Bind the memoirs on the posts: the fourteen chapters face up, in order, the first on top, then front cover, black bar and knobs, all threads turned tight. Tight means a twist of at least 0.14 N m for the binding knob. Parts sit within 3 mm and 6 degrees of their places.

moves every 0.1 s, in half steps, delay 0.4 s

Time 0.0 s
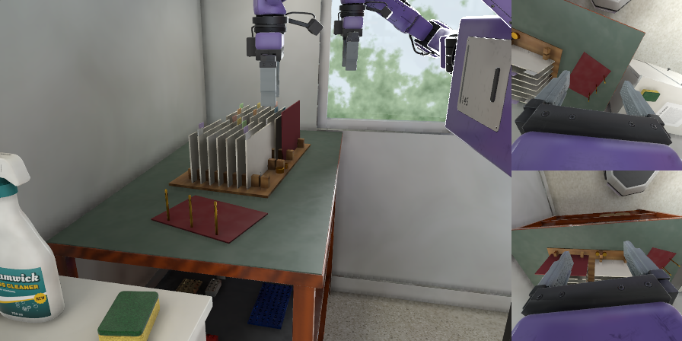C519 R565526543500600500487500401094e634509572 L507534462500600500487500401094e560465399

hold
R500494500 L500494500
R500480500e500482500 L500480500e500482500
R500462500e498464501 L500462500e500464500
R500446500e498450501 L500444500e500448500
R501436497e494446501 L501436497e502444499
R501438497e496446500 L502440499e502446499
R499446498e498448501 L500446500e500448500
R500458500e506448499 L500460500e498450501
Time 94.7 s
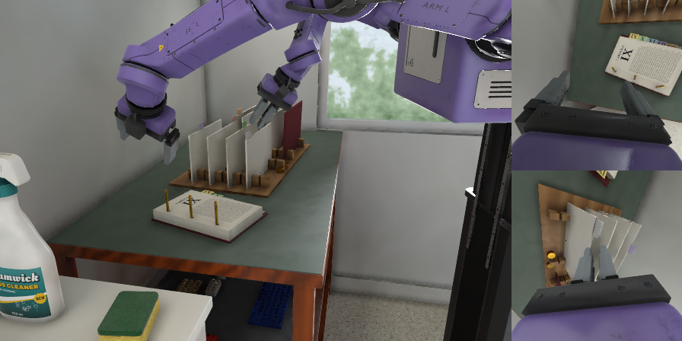C519 R499559527448582524415449487015e557477582 L443556456480576562586544475094e527482393

R511506656507542456500e516506510
R506514647504540458500e498506501
R501518631499536462500
R498514599499528471500
R498510568499518480500
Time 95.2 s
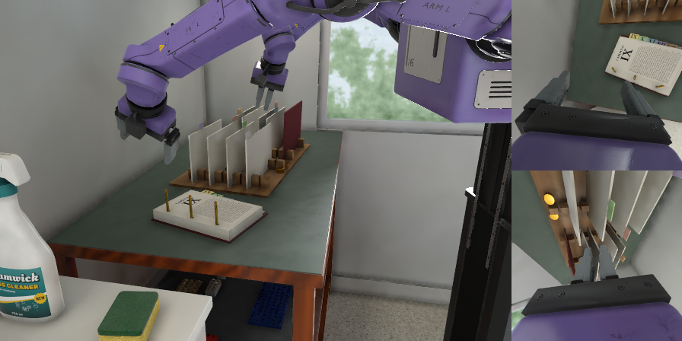C519 R504555562484588544404476513015e571476590 L443555456480576562586544475094e527482393

R499504534
hold
hold
R501498502
hold
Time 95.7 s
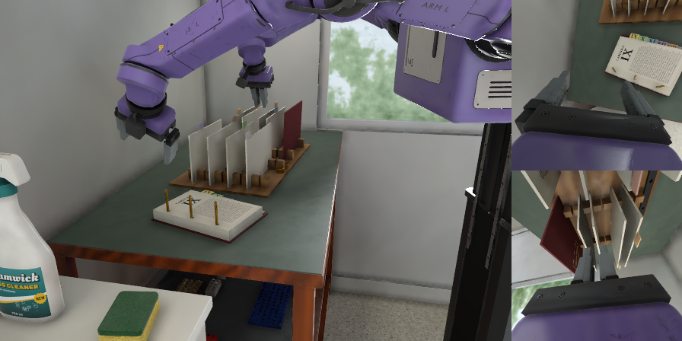C519 R505559585515589543406499534015e569477589 L443556456480576562586544475094e527482393

R499502503
R501520502
R502542504
R504570507
R503586510500502500500
R502578508
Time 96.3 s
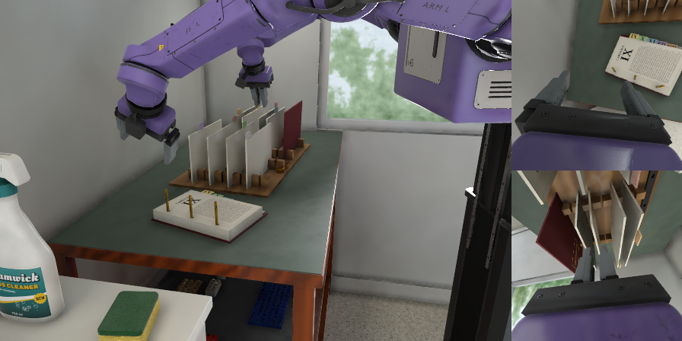C519 R505559586516589544406500534015e569477589 L443556456480576562586544475094e527482393

R503558505
R501530502
R503512501500500500485
hold
hold
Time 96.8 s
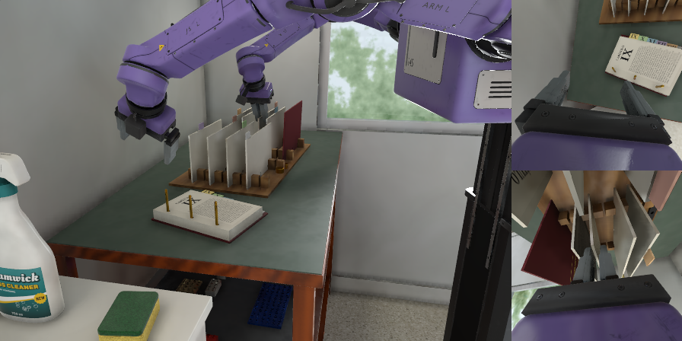C519 R505573588516588544406500535015e565482588 L443556456479576562586544475094e527482393

hold
R500496500
R499480498
R498454496
R497414495
R498382492
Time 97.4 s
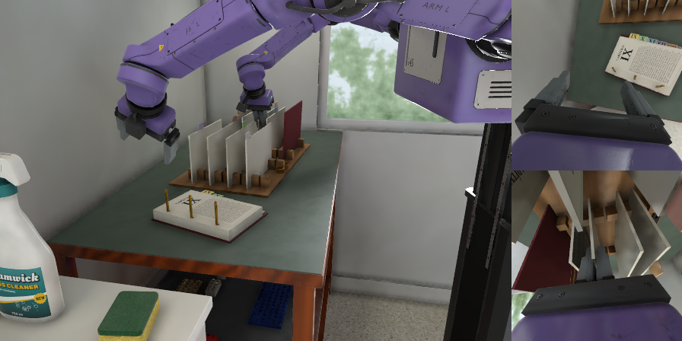C519 R506577588516588544406500535008e563483588 L443556456480576562586544475094e527482393

R498358492
R499352489e536450500
R498352487503498501500
R495362480502496504500
R487386460505490511500
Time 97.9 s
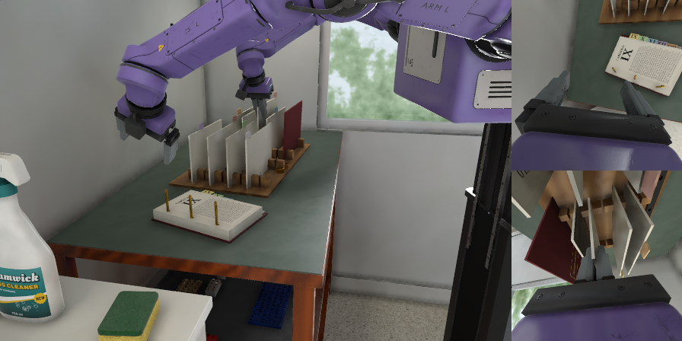C519 R505567588516589544406500535008e567479589 L443556456480576562586544475094e527482393

R479418435505482520500
R469458402509470531500
R459488377512462541500
R455508361512456547500
R452514354512454550500
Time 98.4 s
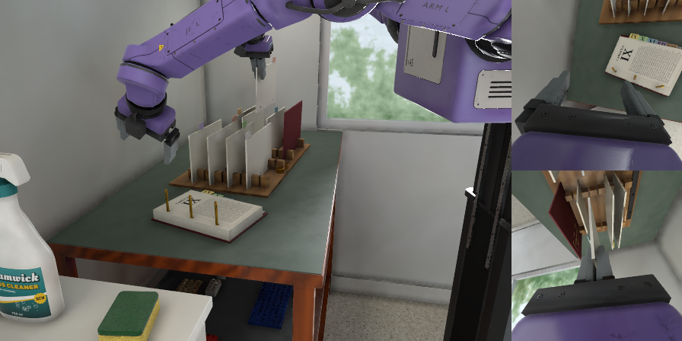C519 R504534584512589544406497533008e574468588 L443556456480576562586544475094e527482393

R455516351509452549500
R456518350507452550500
R462524351502452548500e438502461
R466532356496452547500e436510461
R475544360491452545500e436524465
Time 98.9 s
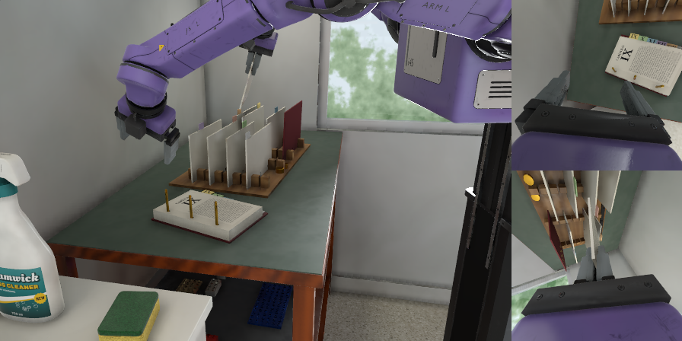C519 R495530558473582550406467505008e571465585 L443556456480576562586544475094e527482393

R481554364484452544500
R490566369478452540500
R497574374471450537500
R504582377468448534500
R509586379462448532500
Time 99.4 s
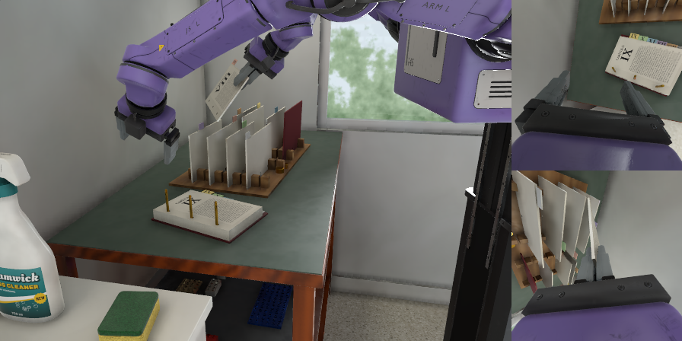C519 R487535526431564535428436474008e557465576 L443555456479576562586544475094e527482393

R513588382462448532500e450606476
R516588385464448531500e455612473
R516580394467452528500e463610467
R516570407470458524500
R514552430478468518500
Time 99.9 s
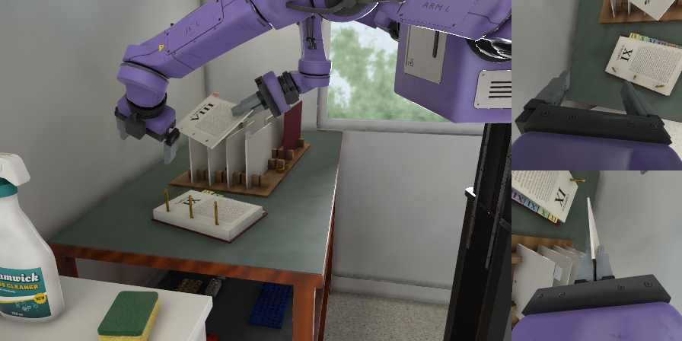C519 R486551499410544494460414469008e544477569 L443556456479576562586544475094e527482393

R511536454487478513500
R506520477493488508500
hold
hold
hold
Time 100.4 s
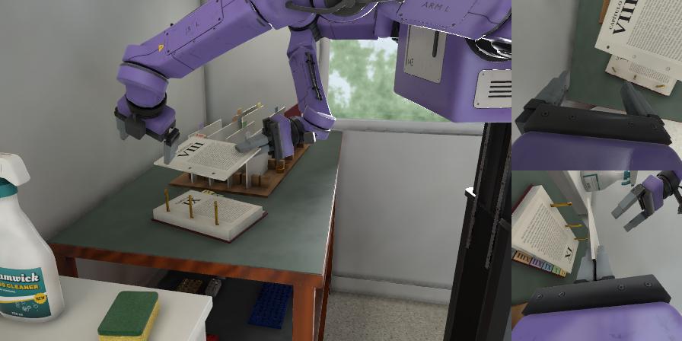C519 R489567477412519456487402483008e536499562 L443556456479576562586544475094e527482393

hold
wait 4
R497512495
R495526489498500501500
R495542485
R495546485496500502500
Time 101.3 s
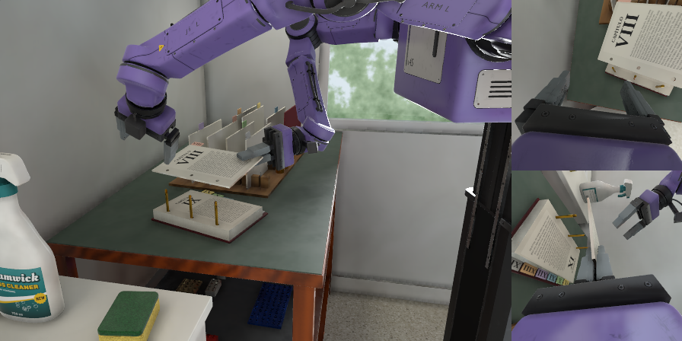C519 R490570474414515451491402485008e536502561 L443556456480576562586544475094e527482393

R496544491
R497538495
R500538500
R502542499
R503550501
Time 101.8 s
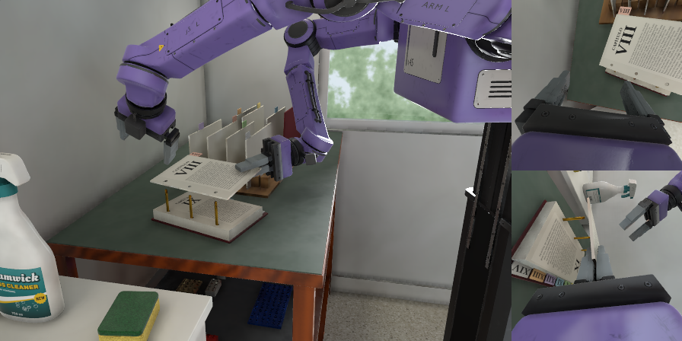C519 R488577471414514450492401487008e534507557 L443556456480576562586544475094e527482393

R500556500
R500550500
R500536500
R502520499
hold
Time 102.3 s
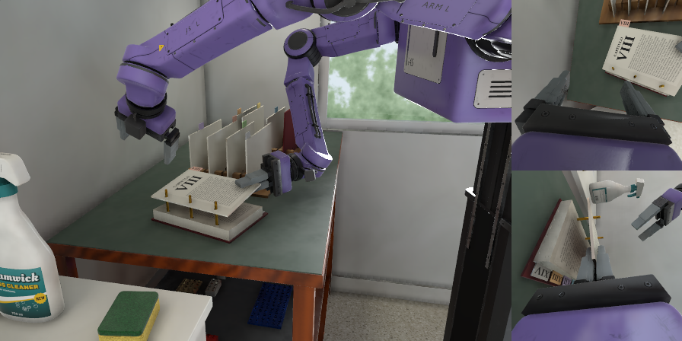C519 R488587471414514450492401487008e534514553 L443556456480576562586544475094e527482393

hold
hold
R501498502502500499510
R501498502502500499507
hold
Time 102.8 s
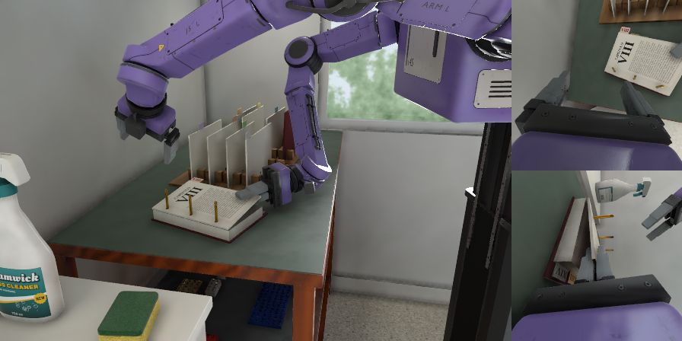C519 R488593471414514450492401487008e534519550 L443556456480576562586544475094e527482393

R500500500
R503500501
R513498509
R529494519
R547486532501504497500e514496538
R555474539503508492500
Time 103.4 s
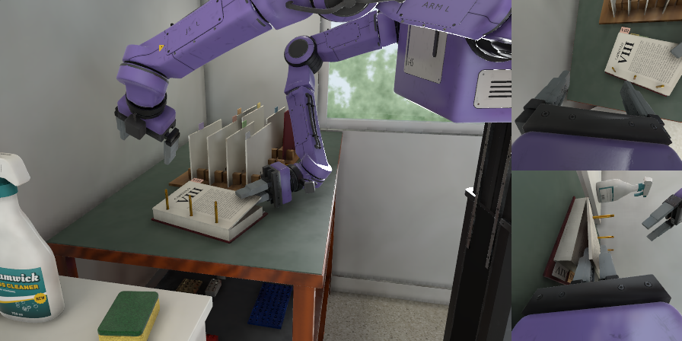C519 R488593471414514450491401486015e534519550 L443556456480576562586544475094e527482393

R543456546507516483500
R523440547511526472500
R503426546515534463500
R491418545518540455500
R487418546519542453500
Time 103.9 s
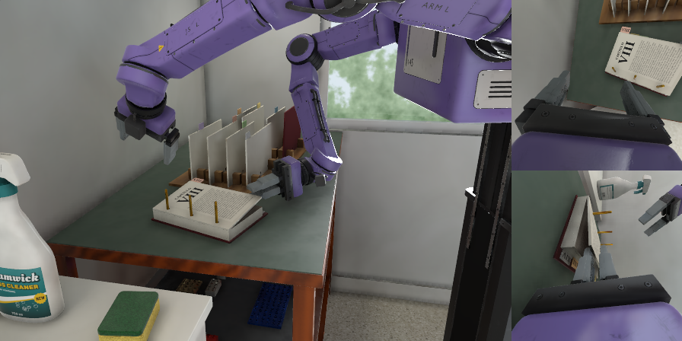C519 R496590477413518453488402485015e536517556 L443556456480576562586544475094e527482393

R488422548520542450500
R493430553519542448500
R495436554519542448500
R501442555518542446500
R504446556518542446500e513448504
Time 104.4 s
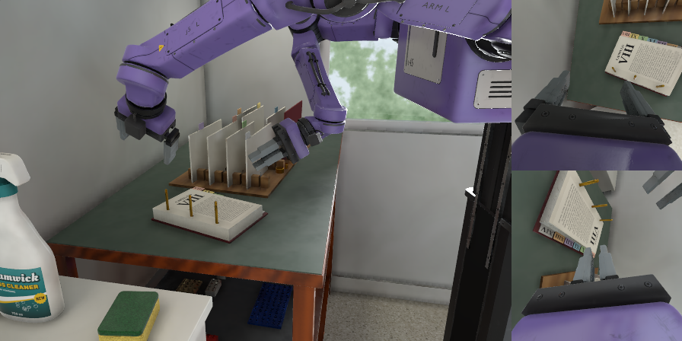C519 R496574487414547481456412482015e538499565 L443556456480576562586544475094e527482393

R504450558518542446500
R504454558518542446500
R504462558516542447500
R503472555515542445500
R500488554515542445500
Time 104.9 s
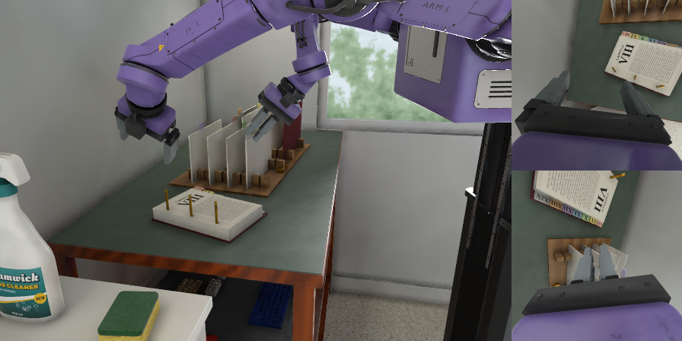C519 R496561500438577513422439490015e541483567 L443555456480576562586544475094e527482393

R498502550514542448500
R495514549513540451500
R495520543512536456500
R495520531510528466500
R497514521507520479500
